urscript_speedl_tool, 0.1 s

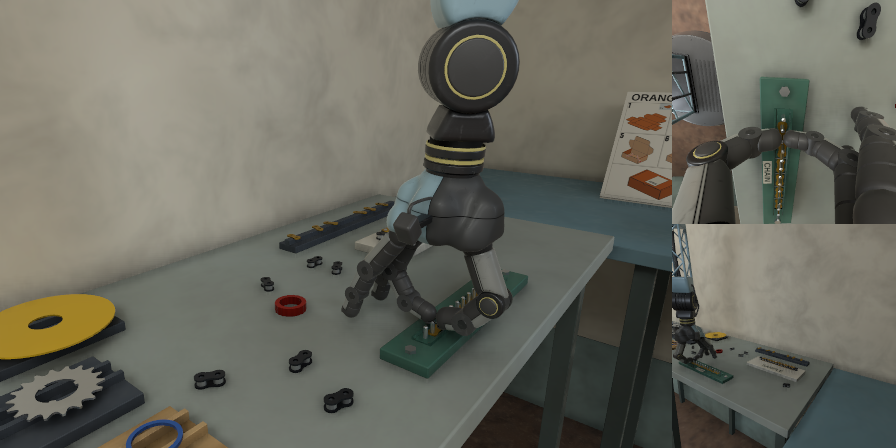R 112 272 499, -4 100 4, -78 -5 63, 1, tips 0 -15 157, 30 96 176, 0 10 160, -30 94 176. Camera 1159, 0 30 95, 100 0 0

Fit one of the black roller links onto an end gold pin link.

speedl(in_tool([0.132, 0.097, -0.073, 0.01, 0.00, -0.09]), a=5)
rq_move(229)
set_thumb([0.000, 0.000, 0.000])
set_index([0.000, 0.070, -0.050])
set_middle([0.000, 0.017, 0.000])
set_ring([0.000, 0.070, -0.040])
